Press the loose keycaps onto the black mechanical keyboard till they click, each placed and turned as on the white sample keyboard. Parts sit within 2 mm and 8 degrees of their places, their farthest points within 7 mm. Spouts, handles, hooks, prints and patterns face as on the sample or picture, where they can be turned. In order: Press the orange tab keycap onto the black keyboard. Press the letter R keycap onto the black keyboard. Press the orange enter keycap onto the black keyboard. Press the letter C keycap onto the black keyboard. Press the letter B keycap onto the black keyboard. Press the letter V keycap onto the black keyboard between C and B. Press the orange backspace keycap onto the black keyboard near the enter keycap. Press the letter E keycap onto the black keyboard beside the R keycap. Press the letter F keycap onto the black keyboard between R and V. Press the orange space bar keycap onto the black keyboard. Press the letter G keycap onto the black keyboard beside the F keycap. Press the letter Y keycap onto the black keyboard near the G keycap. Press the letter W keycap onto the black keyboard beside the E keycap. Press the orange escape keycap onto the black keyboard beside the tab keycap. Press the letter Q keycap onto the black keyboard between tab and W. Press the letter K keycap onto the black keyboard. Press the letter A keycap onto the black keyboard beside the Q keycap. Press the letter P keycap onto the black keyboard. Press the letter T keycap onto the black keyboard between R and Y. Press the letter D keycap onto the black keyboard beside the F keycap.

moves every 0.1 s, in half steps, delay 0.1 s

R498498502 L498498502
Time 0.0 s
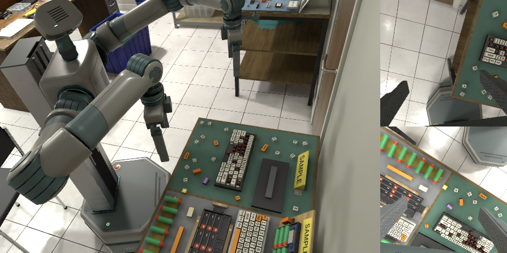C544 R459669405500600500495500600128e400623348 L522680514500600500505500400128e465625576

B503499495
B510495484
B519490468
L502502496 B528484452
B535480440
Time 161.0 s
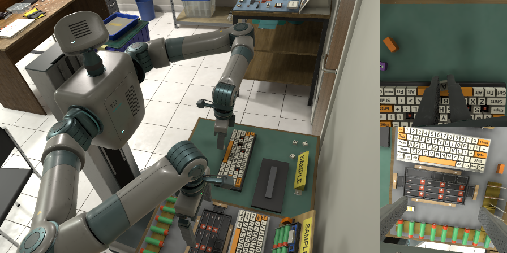C544 R482693351500600500466500406128e407644314 L503730451489599502521500598014e531657532

L590508570500516498500
L566514553500516498500
L542522535500512498500
L522520520500510498500
L509514509
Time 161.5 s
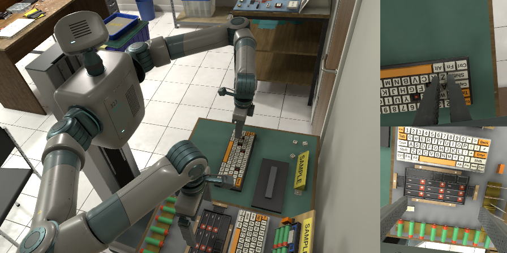C544 R482693351500600500466500406128e407644314 L521732464489599503532500595014e529659547

hold
hold
hold
L498506500
L498514500
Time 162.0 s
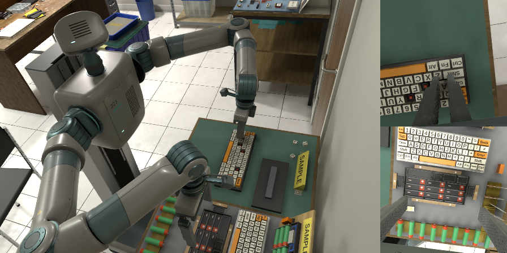C544 R482693351500600500466500406128e408644314 L522734465490599503534500594014e529660548

hold
L498506502500500500510
L498500502500500500508
hold
hold
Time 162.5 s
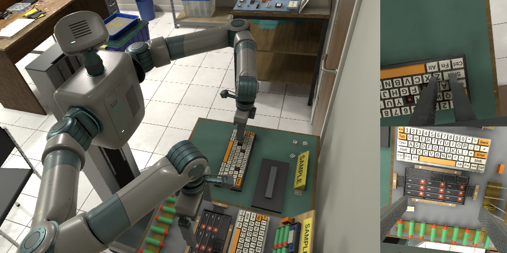C544 R482693351500600500466500406128e408644314 L522736465490599504534500594022e529661548

L500498500500500498500
L508494497497500488500
L514488496492500481500
L512486497492500481500
L506488499495500489486
hold
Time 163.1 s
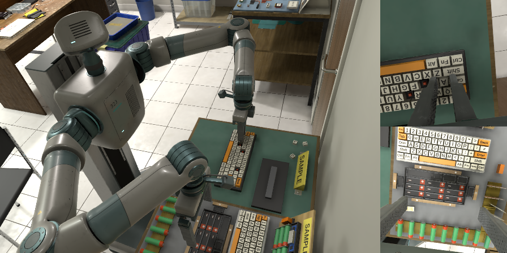C544 R482693351500600500466500406128e408644314 L523735465496600501534500594022e529660549

L500500502
L500504502
L500508502
L498512502
L498518502
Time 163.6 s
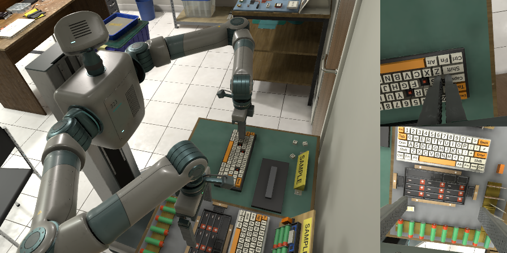C544 R482693351500600500466500406128e408644314 L524735464500600500534500594006e529660549

L498526502e501508492
L498532500e502510496
L498534502e501516494
hold
hold
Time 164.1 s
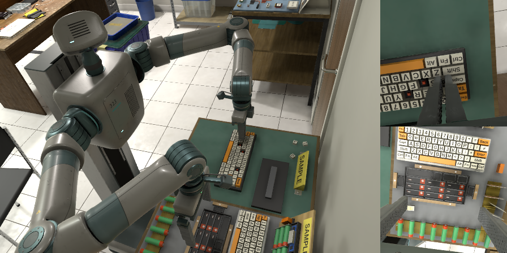C544 R481693351500600500466500406128e408644314 L524736464500600500534500594006e529660549

hold
hold
hold
L498508502
L502484502
L516468498
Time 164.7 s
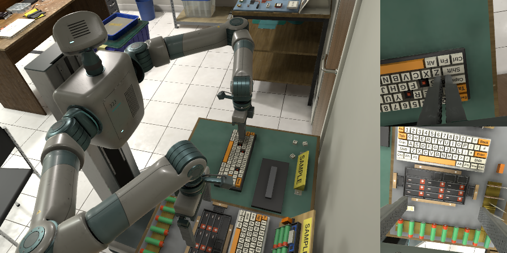C544 R482693351500600500466500406128e408645314 L524736464500600500534500594006e529661549

L538456494500496498520
L565460491498482500500
L593472485498462500500
L623486480496440502500e505496473
L638494476496422502500
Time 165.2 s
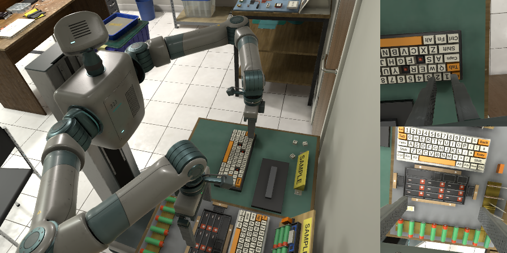C544 R482693351500600500466500406128e407644314 L534730463499600500526500597026e529658548

L646498475494412505500
L646502475494406505500
L634512479496406504500
L619524481496406504500e507516435
L591538486499406506500
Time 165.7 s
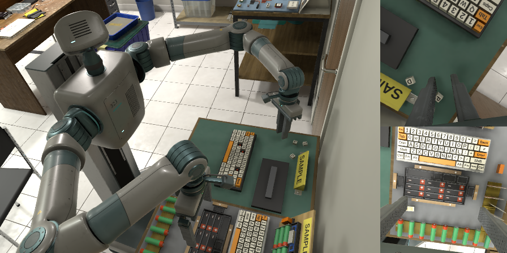C544 R482693351500600500466500406128e407644314 L565730457496600496460502592026e531659539

L563546489499408506500
L534546494499420506500
L516540498498438504500
L504524500498462502500
L500510500
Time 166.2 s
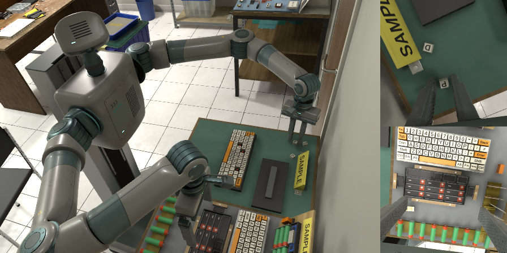C544 R482693351500600500466500406128e407644314 L576739455494600492419500558026e531664531

hold
hold
hold
L498506500
L498512500500498500500
L498514500
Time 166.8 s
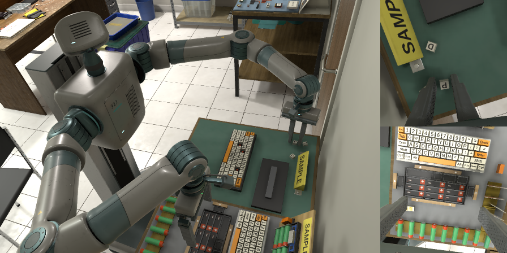C544 R482693351500600500466500406128e407644314 L576741455494599491414500551026e531665531

L498508502500498500485
hold
hold
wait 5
L498494500
L498478500
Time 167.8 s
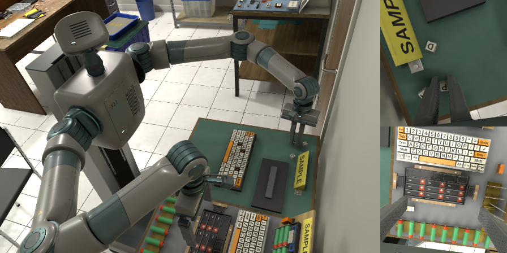C544 R482693351500600500466500406128e407644314 L576742455494599491414500550014e531667531

L492458497500504500500
L471440489500516500500e500468496
L443432476500532500500e499460494
L407442458500550500500
L377462445500566500500
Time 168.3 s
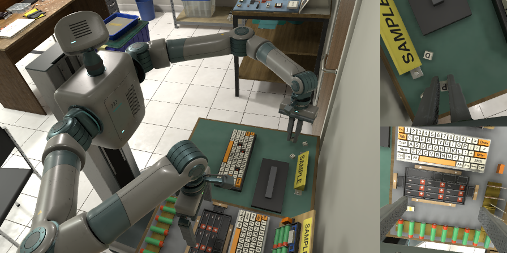C544 R482693351500600500466500406128e407644314 L571733452494599492420500559014e531662532

L356482436500574502500
L345492431500578502500
L343496431500578502500e500496444
L343498431500580502500
L352498434500578502500
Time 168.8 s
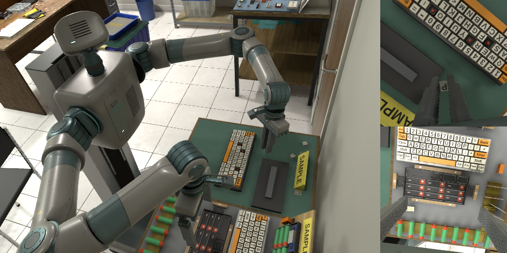C544 R482693351500600500466500406128e407644314 L545730440491600496456500590014e531659526

L362502439500578502500
L382508449498578502500
L405512460498576502500e493510436
L435518475498566502500
L462520486500552500500
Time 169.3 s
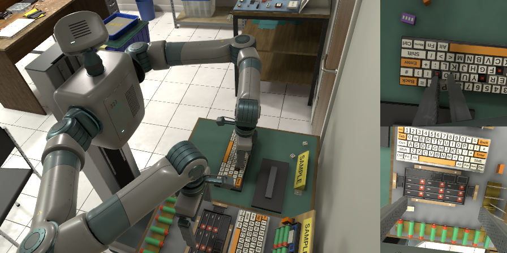C544 R482693351500600500466500406128e408644314 L516731427490599502516500599014e530660511

L481518496500532500500
hold
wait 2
L498498502
hold
L498502502
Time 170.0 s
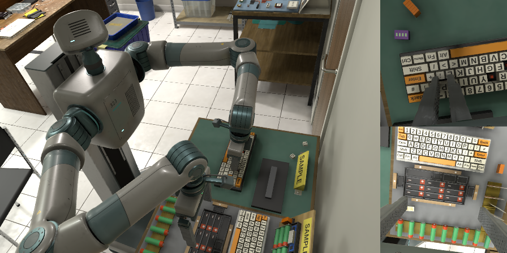C544 R482693351500600500466500406128e407644314 L513734425490599504534500594014e530661507

L498510502
L498512502
hold
L500502502498500500510
L498500502498500500508
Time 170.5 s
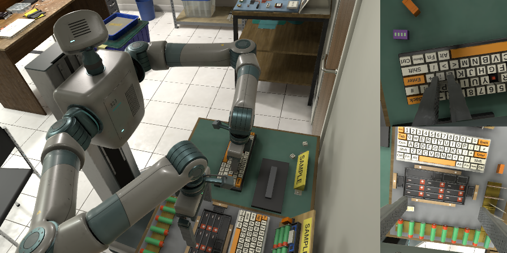C544 R482693351500600500466500406128e407644314 L513736425490599504534500594015e530662507

L498498502
L498498502500500500500
L504494500497500494500
L512490499494500483500
L514488496492500479500
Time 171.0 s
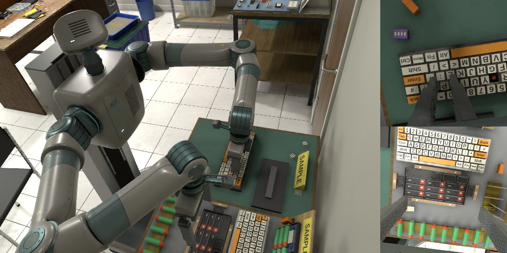C544 R482693351500600500466500406128e407644314 L513735425492600503534500594022e530662507

L510486499
L504490500497500492485
L500498502
L500502502
L498506502
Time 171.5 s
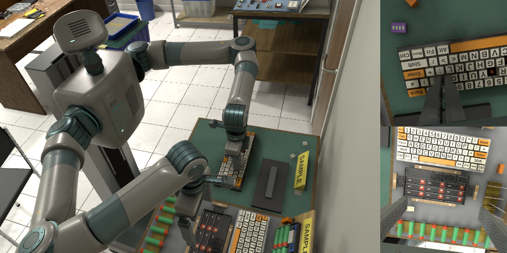C544 R482693351500600500466500406128e407644314 L515734425500600500534500594005e530660508

L498508502
L498514502
L498522502
L498530502
L498534504
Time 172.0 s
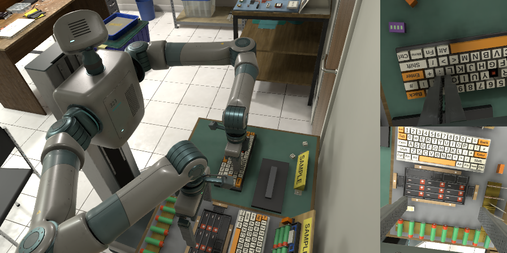C544 R482693351500600500466500406128e407644314 L515736425500600500534500594005e530661508

L498534504
hold
hold
hold
hold
L498508504
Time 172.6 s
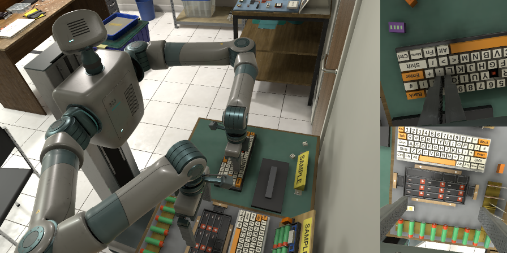C544 R482693351500600500466500406128e408644314 L515736425500600500534500594005e530662508

L502486504e498484500
L517468510
L538456520500498500519
L568456533500496496500
L596472546499492492500
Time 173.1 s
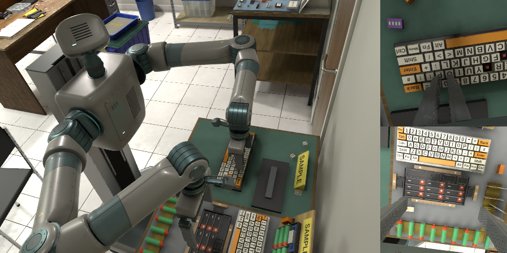C544 R482693351500600500466500406128e408645315 L519732426500600500534500594024e530659509

L616486551498488486500
L629494554500486482500
L631498554500484480500e503490548
L631498556500484478500
L631498556498482478500
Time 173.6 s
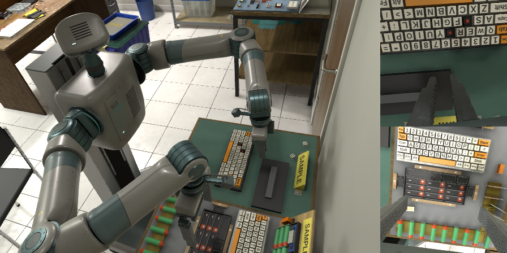C544 R482693351500600500466500406128e408645315 L543729436510599500525497597024e531657520

L631498556498482478500
L633498555496482478500
L631500556496484478500
L627508554496484478500
L618516551496484478500e500516520
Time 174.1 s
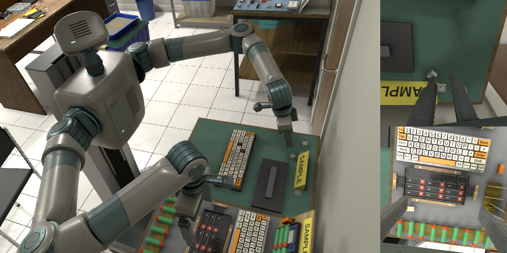C544 R482693351500600500466500406128e407644314 L568729446523597500514497599024e531657528

L597532541496484478500e501520510
L572542530496484478500
L542546517496486480500
L521538508494490485500
L506524503497494490500
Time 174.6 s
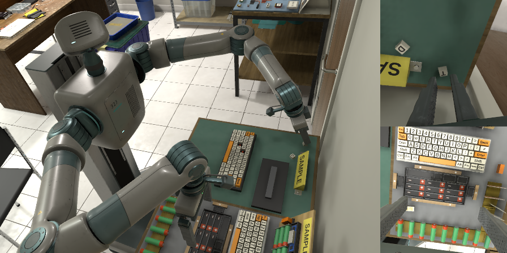C544 R482693351500600500466500406128e407644314 L588737454538593501501499600024e531661532

hold
hold
hold
L498506502
L500514502
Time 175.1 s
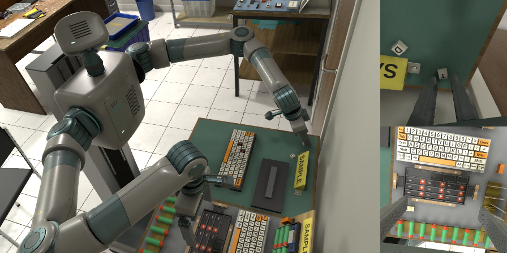C544 R482693351500600500466500406128e407644314 L588739454540591501499500600024e531663532

L500514502
L500510502
hold
hold
L498498502498500498487
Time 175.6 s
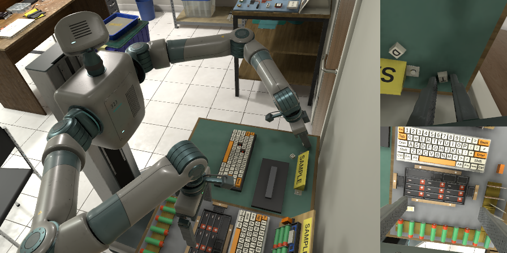C544 R482693351500600500466500406128e407644314 L589742454540592501499499600024e531664532

hold
hold
L498498502500500500500
L498494502
L498478502
L492456501500502500500
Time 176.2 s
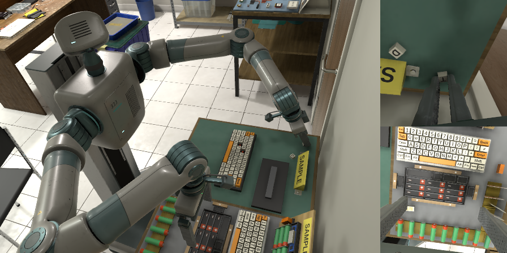C544 R482693351500600500466500406128e407644314 L589742454541591500499500600015e531664533

L468438498500504500500
L439432495500508500500
L404444489500512500500
L378462486500516500500e497474523
L361482483500520502500e497480512
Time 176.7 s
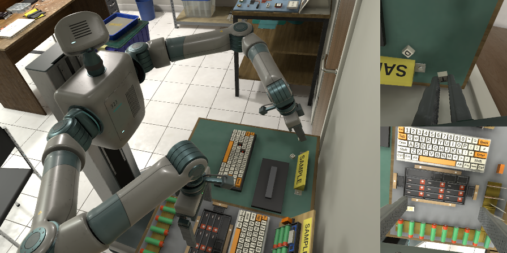C544 R482693351500600500466500406128e407644314 L581731453541591498503500600015e531658536

L353492484500520502500
L351498485500520502500
L351500485500520502500
L353500484500520502500
L357502484502520502500
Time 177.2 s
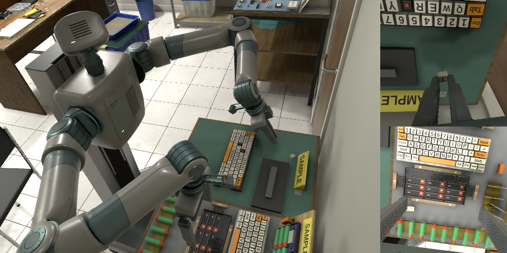C544 R482693351500600500466500406128e407644314 L552729450541591493517500599015e530655539

L373508484502520502500
L394512486500520502500
L424520490500516502500
L453524495500514502500
hold
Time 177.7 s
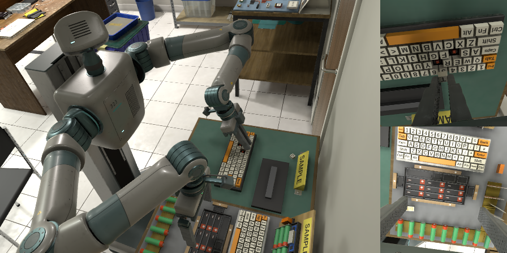C544 R482693351500600500466500406128e408644314 L527730446539591488531500595015e531656533

L490510501
hold
hold
hold
L500506502
L500512502
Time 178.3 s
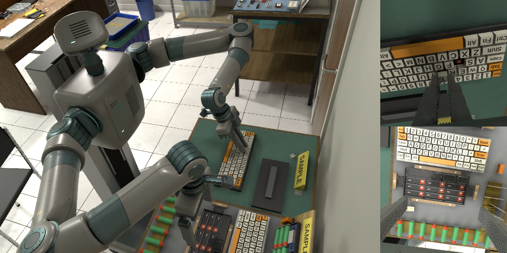C544 R482693351500600500466500406128e408644314 L524733446538591486534500594015e531657532

hold
L500504502500500500510
L498500502500500500507
L498498502
hold
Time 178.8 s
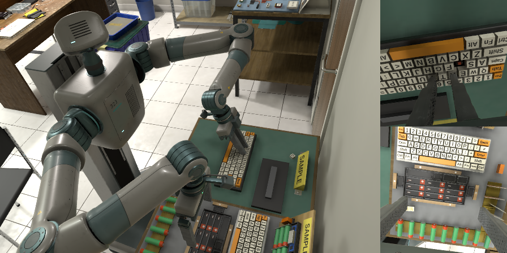C544 R482693351500600500466500406128e408644314 L524735446538591487534500594022e531659532

L498498502500500502500
L498498502504500514500e498490500
L496500502509500527500
L494498505514500539500
L493498505515500545500
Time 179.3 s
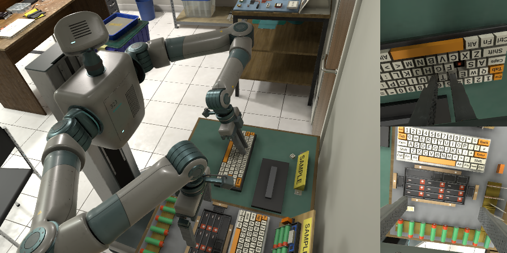C544 R482693351500600500466500406128e408644314 L524735446530595490534500594022e531657532

L491496505515500547500
L490494503515500545500
L492492503510500531500
L494490501504500516486
L496496502
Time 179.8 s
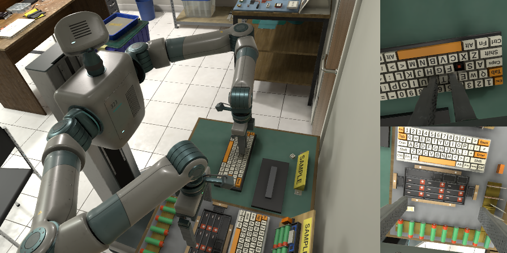C544 R482693351500600500466500406128e408644314 L523734446502600499534500594022e531658531

L498500502
L498504502500500500500
L500506502
L500512502
L498518502
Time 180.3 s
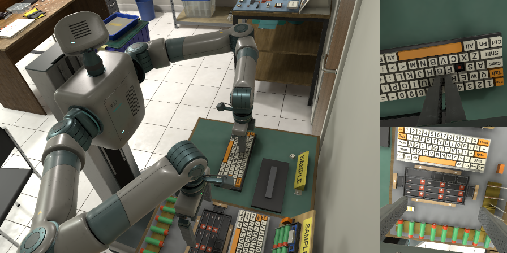C544 R482693351500600500466500406128e408644314 L523735446500600500534500594006e531658531

L498526502
L498532502
L498536502
hold
hold
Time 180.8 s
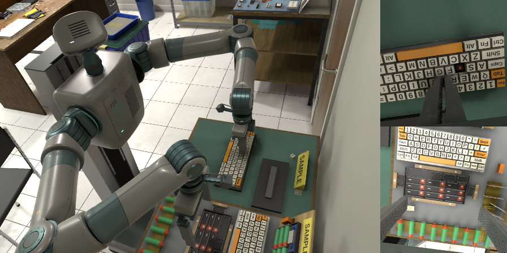C544 R481693351500600500466500406128e408644314 L523736446501600499534500594006e531660531

hold
hold
hold
L498508504
L498484504
L498454504e498470500
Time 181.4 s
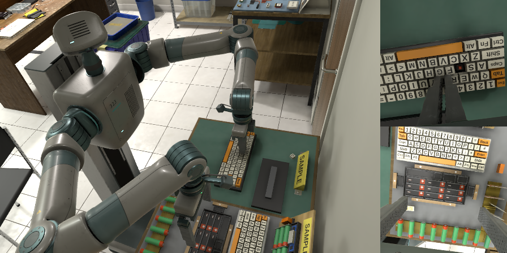C544 R482693351500600500466500406128e408645315 L523736446500600500534500594006e531660530

L498424502500498500514e496448502
L494390503500484500500
L494370503500466500500
L498352502502446502500
L502340502504430502500e481404492
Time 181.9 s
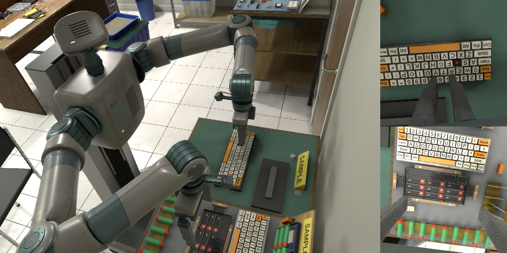C544 R482693351500600500466500406128e407644314 L522718446500600500523500597020e530650531

L512340501504420502500e477400489
L528350499504418500500
L572392494504416500500
L617436489504416500500
L651476485504416500500e498494448
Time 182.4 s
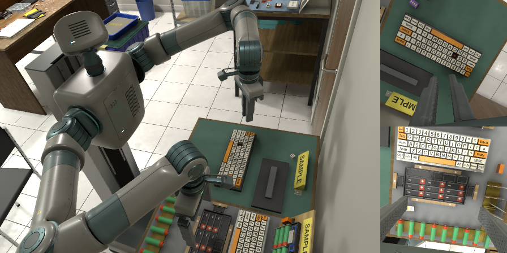C544 R482693351500600500466500406128e408644314 L529689446499600502467497594020e526631529

L665496485506416499500e498504432
L665514485506418497500e499514420
L655534486506418495500e502530407
L620576490505418493500e508550425
L578620495505416493500e512564450
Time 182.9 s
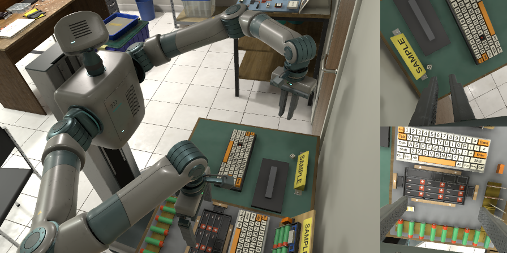C544 R482693351500600500466500406128e408644314 L562690442496600505419494559020e526631516

L538652500507416493500
L517666504507416493500
L502660504505418493500
L498650504505418493500e511574491
L496626502505416493500
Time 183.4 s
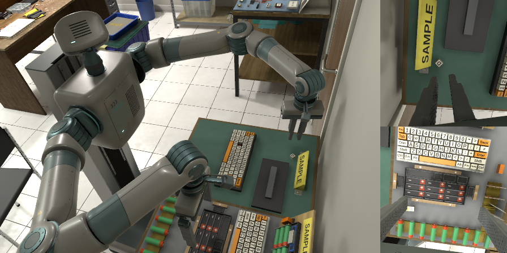C544 R482693351500600500466500406128e407644314 L570720441496600507400495502020e529646510

L498604502506418495500
L498576502506430495500
L498554504504446496500
L498530502502466498500
hold
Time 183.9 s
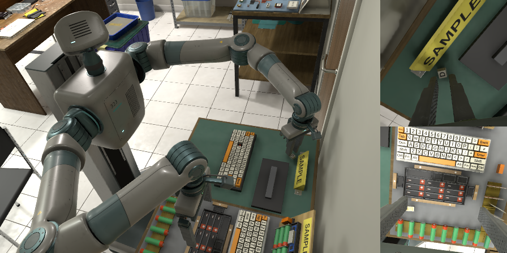C544 R482693351500600500466500406128e407644314 L570739441495599509410499456020e530656508

hold
L498498502
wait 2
L498504502
L498510502500502498500
L498512502
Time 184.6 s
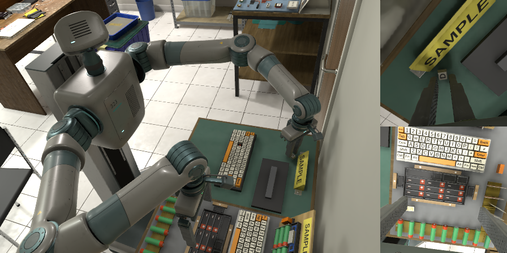C544 R482693351500600500466500406128e407644314 L569741441494599509414500449020e530658508

hold
L498502504
hold
L498498502500500500491
L498498502
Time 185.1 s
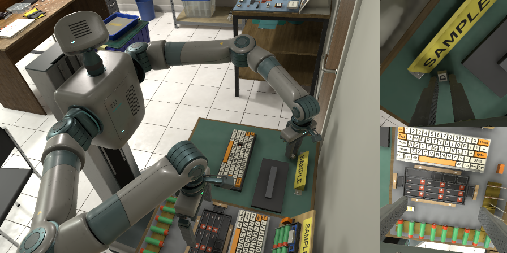C544 R482693351500600500466500406128e407644314 L569742441495599509414500450020e530658508

hold
hold
L498490502
L498474502
L489454505500506500500e498472502
L473438511500514500500
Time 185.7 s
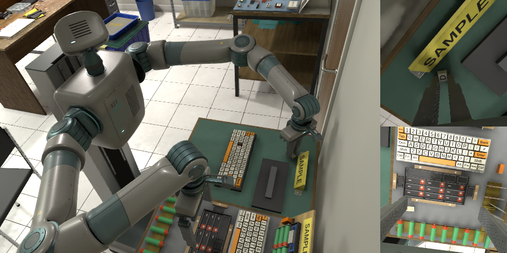C544 R482693351500600500466500406128e407644314 L569741441495599509414500450014e530658508

L448438520500526500500
L421448531500536502500
L400466540500544502500e502464568
L388480543500548502500e501470564
L382490544500550502500e499476563
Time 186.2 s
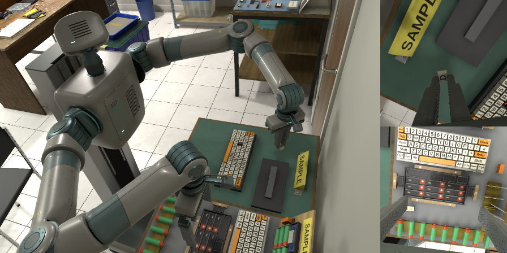C544 R482693351500600500466500406128e407644314 L556730446498599510405501470014e530649518

L380496544500550502500e498482557
L382500544502550502500
L388502543502550502500
L400508538500550502500
L415512532500550502500
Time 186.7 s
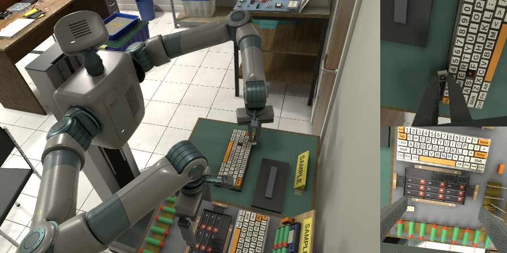C544 R482693351500600500466500406128e407644314 L535730454502599511400501502014e529644530

L436516523500544502500
L459520515500538502500
L479518508500526502500
L491512505
hold
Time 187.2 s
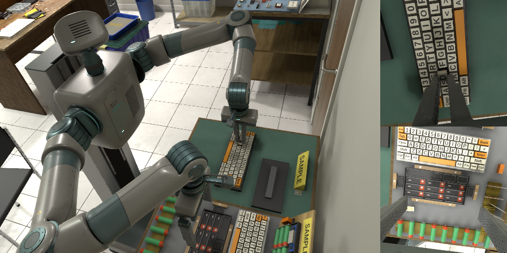C544 R482693351500600500466500406128e408644314 L522733458504599510406500533014e530646534

L498500502500502500500
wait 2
L498506502
L498512502
L498512502
L500506502500500500510
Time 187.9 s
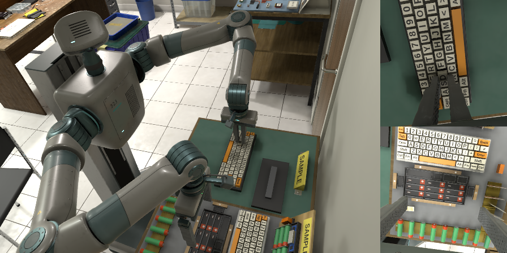C544 R482693351500600500466500406128e408644314 L522735458504599510406500534014e530647533

L500500502500500500508
hold
hold
L498498500498500500500
L495494493488500503500e498498516
